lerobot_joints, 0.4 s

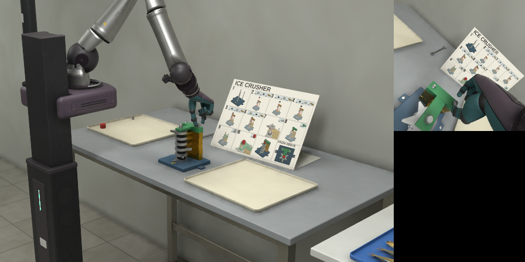R joints 37 41 -23 116 -90 -44 43, 377 -285 167, 0 -1 -100, 100 9 0, 13, tips 15 27 124, 15 67 125, 6 43 74, -10 40 65, -21 39 59. Torso joints 860. Base. Camera -1142 -1862 813, 66 69 -30, 72 -69 0
{"j1.pos": 37.2, "j2.pos": 40.8, "j3.pos": -22.6, "j4.pos": 116.0, "j5.pos": -89.6, "j6.pos": -44.5, "j7.pos": 42.6, "grip.pos": 13, "thumb_x.pos": 15.1, "thumb_y.pos": 27.1, "thumb_z.pos": 124.3, "index_x.pos": 15.0, "index_y.pos": 66.7, "index_z.pos": 125.1, "middle_x.pos": 6.1, "middle_y.pos": 43.2, "middle_z.pos": 74.0, "ring_x.pos": -9.6, "ring_y.pos": 40.0, "ring_z.pos": 65.5, "little_x.pos": -21.2, "little_y.pos": 39.0, "little_z.pos": 59.4, "t1.pos": 860.4, "forward.pos": 0.0, "left.pos": 0.0, "turn_left.pos": 0.0}

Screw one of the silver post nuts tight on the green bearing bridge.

{"j1.pos": 38.8, "j2.pos": 50.1, "j3.pos": -23.0, "j4.pos": 95.4, "j5.pos": -124.5, "j6.pos": -69.9, "j7.pos": 29.8, "grip.pos": 14, "thumb_x.pos": 15.1, "thumb_y.pos": 26.8, "thumb_z.pos": 124.4, "index_x.pos": 14.8, "index_y.pos": 66.5, "index_z.pos": 125.0, "middle_x.pos": 6.0, "middle_y.pos": 43.2, "middle_z.pos": 74.1, "ring_x.pos": -9.6, "ring_y.pos": 40.0, "ring_z.pos": 65.0, "little_x.pos": -21.0, "little_y.pos": 39.1, "little_z.pos": 58.6, "t1.pos": 860.4, "forward.pos": -0.1, "left.pos": -0.1, "turn_left.pos": 0.0}
